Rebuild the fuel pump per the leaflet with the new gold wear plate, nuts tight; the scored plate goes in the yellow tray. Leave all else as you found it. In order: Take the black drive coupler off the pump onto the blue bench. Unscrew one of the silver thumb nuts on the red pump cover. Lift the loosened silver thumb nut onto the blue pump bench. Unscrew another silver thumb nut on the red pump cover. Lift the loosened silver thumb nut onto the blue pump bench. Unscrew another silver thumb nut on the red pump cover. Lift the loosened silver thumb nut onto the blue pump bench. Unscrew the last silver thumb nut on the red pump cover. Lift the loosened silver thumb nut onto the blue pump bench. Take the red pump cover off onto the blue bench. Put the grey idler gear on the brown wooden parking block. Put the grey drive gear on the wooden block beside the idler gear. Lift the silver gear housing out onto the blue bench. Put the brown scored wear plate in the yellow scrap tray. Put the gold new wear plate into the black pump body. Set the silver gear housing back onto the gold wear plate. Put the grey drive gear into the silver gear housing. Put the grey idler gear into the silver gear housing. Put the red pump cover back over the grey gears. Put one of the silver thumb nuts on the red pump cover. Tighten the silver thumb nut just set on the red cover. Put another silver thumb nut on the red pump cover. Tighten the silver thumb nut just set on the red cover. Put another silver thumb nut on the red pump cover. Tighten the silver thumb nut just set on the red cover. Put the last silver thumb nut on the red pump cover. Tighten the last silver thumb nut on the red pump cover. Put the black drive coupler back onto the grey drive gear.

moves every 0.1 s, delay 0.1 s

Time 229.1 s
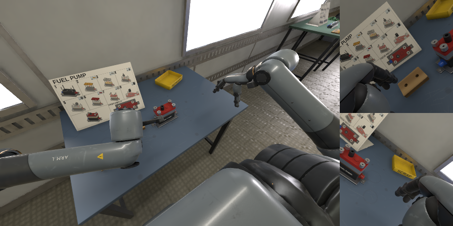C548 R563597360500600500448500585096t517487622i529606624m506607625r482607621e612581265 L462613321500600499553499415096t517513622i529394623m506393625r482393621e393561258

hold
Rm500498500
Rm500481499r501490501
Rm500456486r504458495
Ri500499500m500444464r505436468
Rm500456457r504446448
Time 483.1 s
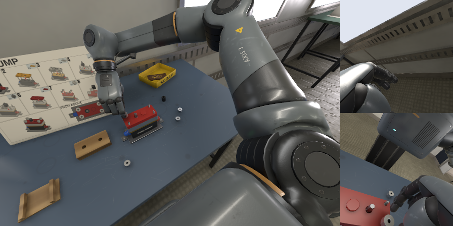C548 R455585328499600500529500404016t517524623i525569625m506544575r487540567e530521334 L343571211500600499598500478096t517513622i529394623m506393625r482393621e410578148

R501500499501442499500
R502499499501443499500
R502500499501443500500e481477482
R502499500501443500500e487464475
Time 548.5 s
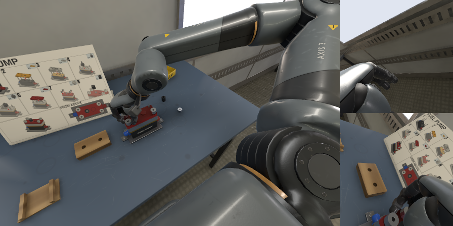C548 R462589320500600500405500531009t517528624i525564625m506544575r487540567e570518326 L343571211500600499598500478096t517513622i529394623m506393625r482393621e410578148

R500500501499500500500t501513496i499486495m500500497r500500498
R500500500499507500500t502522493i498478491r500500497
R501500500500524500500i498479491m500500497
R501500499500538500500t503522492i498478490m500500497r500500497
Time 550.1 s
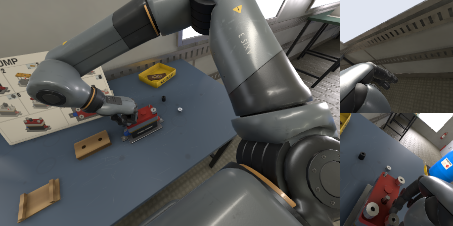C548 R462589318500600500595500531006t516530623i525561624m506545564r486543556e518509324 L343571211500600499598500478096t517513622i529394623m506393625r482393621e410578148

R498499500499557501500t505519494i499482493
R498499501500557501500t505520493i499481492
R499499501500557501500t505520493i499480491e519508511
R499499501499557501500
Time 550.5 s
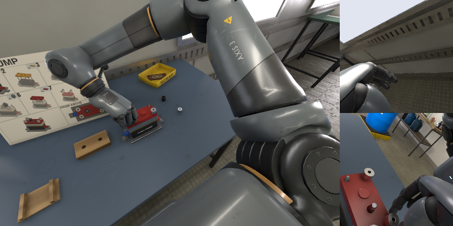C548 R461589318500600501586500448006t516531623i525561624m506545563r486543556e518514327 L343571211500600499598500478096t517513622i529394623m506393625r482393621e410578148

R499499501499557501500
R499500502499558501500
R499500502500557501500
R499500502500557501500
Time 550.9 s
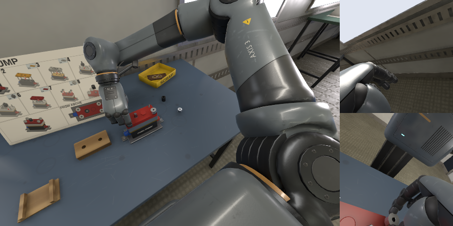C548 R461589319500600500518500402005t516531623i525560624m506545563r486543556e532516331 L343571211500600499598500478096t517513622i529394623m506393625r482393621e410578148

R500500502500558501500
R501500502500557501500
R501500502500551501500t506521493i498479492e542491486
R500500502500542501500t505515496i499485495
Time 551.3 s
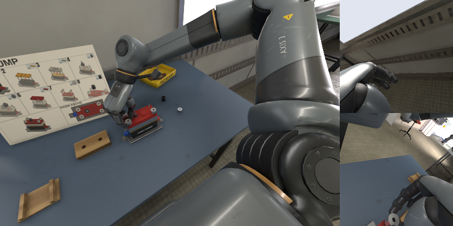C548 R461589320501600500438501421006t514531622i525561624m506545563r486543556e552514330 L343571211500600499598499478096t517513622i529394623m506393625r482393621e409578148

R500500501500524502500t502504499i499496499
R500500501500509501500t502499500i500501500
Rt502499500i500502500
Rt502498500i500502499
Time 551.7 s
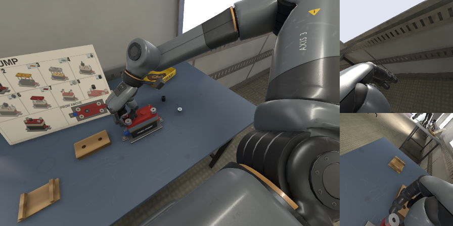C548 R461589320501600499417500444008t513529623i525563625m506545563r486543556e560511326 L343571211500600499598500478096t517513622i529394623m506393625r482393621e409578148

Rt501498500i500502499
Rt501496500i500503500
R500498500
R500491500m500499503r500499502
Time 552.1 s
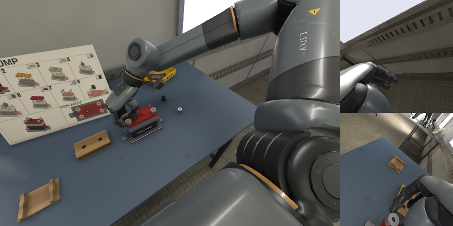C548 R461589320501600499417500444012t515526623i525565624m506545563r486543556e560511326 L343571211500600499598500478096t517513622i529394623m506393625r482393621e409578148

R501482500500499501500t501498500i500502500m500499507r500498506
R503476501500494500500t501499501i500502501m500498507r500498507
R506476504501488500500t501499501i500502500m500499507r500498507
R512485509500478500500t501499501i500502500m500500505r500499505
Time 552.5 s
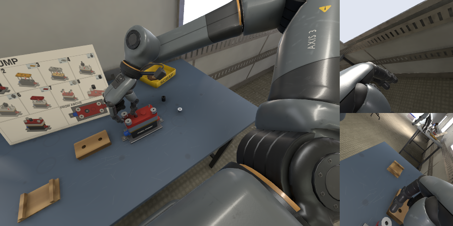C548 R462581321500600500421500439015t516524623i525568625m506543570r487541562e562510325 L343571211500600499598500478096t517513622i529394623m506393625r482393621e409578148

R518495514500468500500i500501500m500501504
R523501518500457500500r500500502
R526504520500449499500
R528505520500447499500
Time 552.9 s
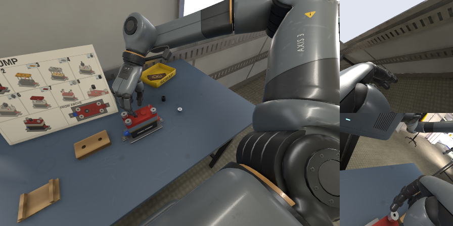C548 R470579327499600500463500407017t516523624i526569625m506544574r487540566e559513327 L343571211500600499598500478096t517513622i529394623m506393625r482393621e409578148

R528504520500446499500e475502507
R529504521501446499500e478499504
R529504521501446499500e484498502
R529505520500446499500e491498500
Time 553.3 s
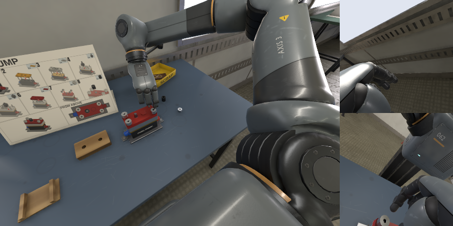C548 R483580336498600500541501409017t516523624i526569625m506544575r487540567e550515331 L343571211500600499598500478096t517513622i529394623m506393625r482393621e410578148

R529506520501446499500e498496498
R528512520501447499500e505496497
R528520520501448499500
R527529519501451499500
